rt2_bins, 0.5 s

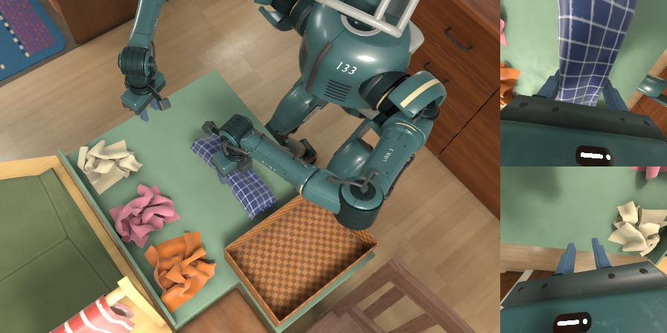R 508 -217 120, 0 0 -100, 94 33 0, 31. L 417 37 80, 0 0 -100, -100 -1 0, 71. Base. Camera 734 437 1212, -28 -31 -91, -79 61 4

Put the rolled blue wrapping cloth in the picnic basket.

0 128 128 128 128 128 128 183 127 154 162 128 128 160 103 128 128 128
